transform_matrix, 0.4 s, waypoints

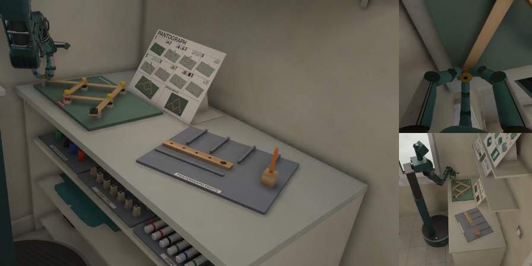R 472 329 842, 0 0 -100, -91 -42 0, 23, tips 0 -18 153, 16 9 153, -19 11 153. Base. Camera -629 -916 1393, 82 38 -43, 47 -88 12
matrix: 0.424 -0.906 0.001 0.472 -0.906 -0.424 0.003 0.329 -0.002 -0.002 -1.000 0.842; gripper: 0.023; thumb: 0.000 -0.018 0.153; index: 0.016 0.009 0.153; middle: -0.019 0.011 0.153
base: 0.000 0.000 0.000

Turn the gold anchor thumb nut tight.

matrix: -0.299 -0.954 -0.003 0.471 -0.954 0.299 0.001 0.329 0.000 0.003 -1.000 0.841; gripper: 0.005; thumb: 0.000 -0.005 0.147; index: 0.004 0.002 0.145; middle: -0.003 0.001 0.145
